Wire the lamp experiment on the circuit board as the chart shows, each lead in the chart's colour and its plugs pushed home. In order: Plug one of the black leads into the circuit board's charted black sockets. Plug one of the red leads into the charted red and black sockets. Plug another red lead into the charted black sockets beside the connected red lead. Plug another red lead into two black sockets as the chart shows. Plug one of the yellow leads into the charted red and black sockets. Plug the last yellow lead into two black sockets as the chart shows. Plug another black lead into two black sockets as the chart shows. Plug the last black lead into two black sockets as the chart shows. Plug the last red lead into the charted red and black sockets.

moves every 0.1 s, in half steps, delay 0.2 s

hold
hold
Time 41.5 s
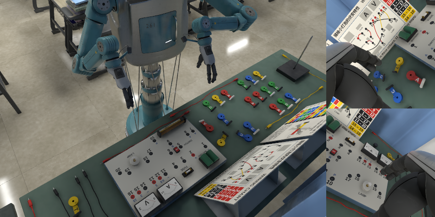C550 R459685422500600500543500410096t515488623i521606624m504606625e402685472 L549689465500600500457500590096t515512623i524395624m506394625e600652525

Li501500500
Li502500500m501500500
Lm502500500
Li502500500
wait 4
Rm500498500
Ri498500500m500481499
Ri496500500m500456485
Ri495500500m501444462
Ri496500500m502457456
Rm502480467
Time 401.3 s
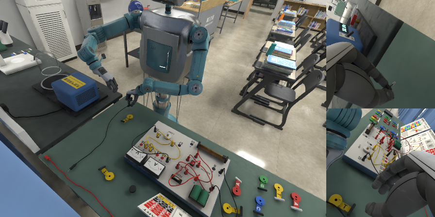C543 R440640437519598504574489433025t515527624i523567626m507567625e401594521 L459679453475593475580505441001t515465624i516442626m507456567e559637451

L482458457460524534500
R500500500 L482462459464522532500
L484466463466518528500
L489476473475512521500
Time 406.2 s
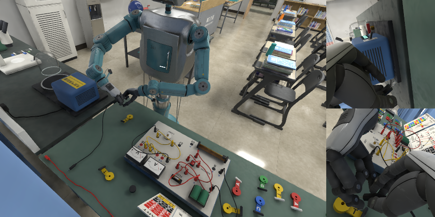C543 R448660434523597506573487433005t515536624i524556625m507557625e411605515 L452664437435557450561500420018t515476624i515431625m507456569e567630443

Lm500500502
Lt500499500m500500502
L502500502m499500502
L504498502m499500502
L508494506m500500502
R500498500 L516488509m500500502
R504486504496500506500 L534480504504494498500
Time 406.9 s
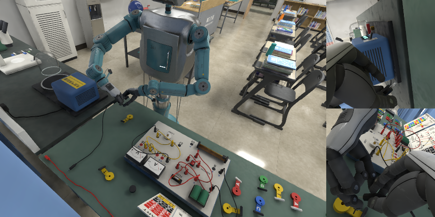C543 R448660434523597506573487433005t515536624i524556625m507557625e411605515 L452664437435557450561500420017t515476625i515430625m506456572e568630443

R506468506491498514500 L554474493508486494500
R509442513485494525500 L575476474515478491500
R515418521480494535500e457430522 L585478454519472487500
R522408531478494537500 L575480452519472487500
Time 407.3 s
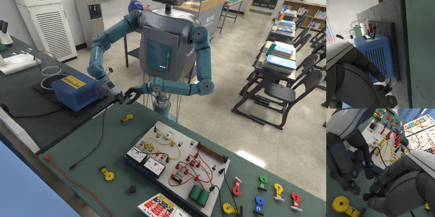C543 R448657435518598503574488433005t515536624i524556625m507557625e408603517 L459660438438560449564501423017t515476625i515430625m506457574e574630444

R528408544480494533500 L554482461515476489500
R535416560483496525500 L525484475510482493500
R542424570487498515500 L503484486508486494500
R546428577489498509500 L492482492506490496500
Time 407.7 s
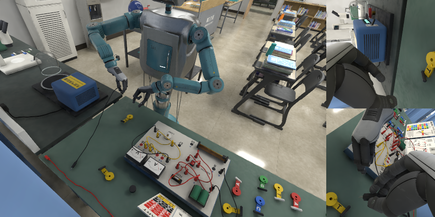C543 R451638441492599487578498438005t515536624i524556625m507557625e399588522 L476656429454571447578504438017t515475625i515430625m506457574e586626443

R546430579489498509500 L488484495504490496500
R544434576490500507500e491456518 L488484495504490496500
R540440568492500508500e495456510 L488484495506492496500
R529458550496500506500e498468504 L488484493506492496500
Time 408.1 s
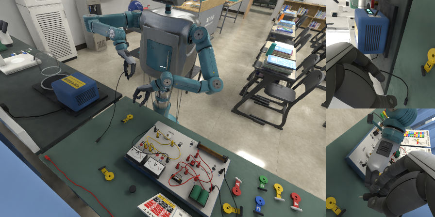C543 R460622456482596477579500439005t515536624i524556625m507557625e395579528 L475653426462576447584504445017t515475625i515430625m506457574e583626443

R517472527498500502500 L488484495506490496500
R498482492498500502500t500509497 L488484495506490496500
R478482457 L488482495504492496500
R460478420498500502500 L488484495504492496500
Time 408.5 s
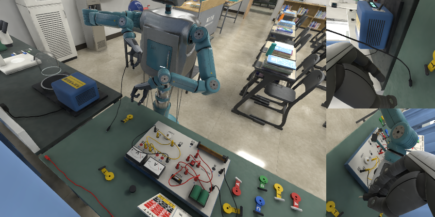C543 R466612467478593472579500439005t515536624i524556625m507557625e394571530 L473649425467579448587504451017t515475625i515430625m506457574e578626441

R448470393496498504500 L488484493506492496500
R442466381494498506500 L488486495506492496500
R440464381492500506500e526484459 L490484495506490496500
R442464385492500506500 L490484495506490496500
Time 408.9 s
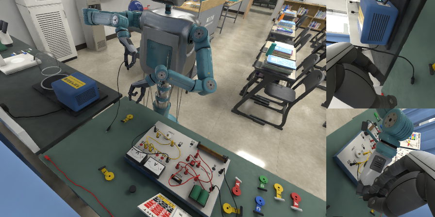C543 R459607452476592470579500439005t515536624i524556625m507557625e396570526 L471646424473582450590504457017t515475625i515430625m506457574e573626440

R445462395494500506500 L488484493504492496500
R462456424494500504500 L488484495504492496500
R480448457 L488484495506492496500
R493444484 L488482495506492496500
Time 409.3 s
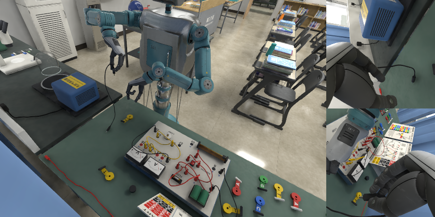C543 R446599427473590466579501439005t515536624i524556625m507557625e403568516 L469642423479585451593503463017t515475625i515430625m506457574e568625438

R498442498 L490484495506490496500
R500438500 L490486495504490496500
R500432500 L490486495504492496500
R500412500e522450495 L492488496
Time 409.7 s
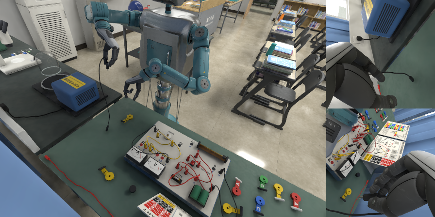C543 R443587421473589464579500439005t515536624i524556625m507557625e407563513 L467639422484588454595501470017t515475625i515430625m506457574e562623437

R500396500e533440490 L496494498502496498500
R502408500e533450490
R502434500e526464491
R500466500
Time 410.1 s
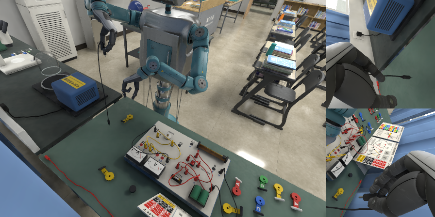C543 R443569421472589464579500439005t515536624i524556625m507557625e412553511 L465637421488589456597500474017t515475625i515430625m506457574e558622436

hold
hold
hold
hold
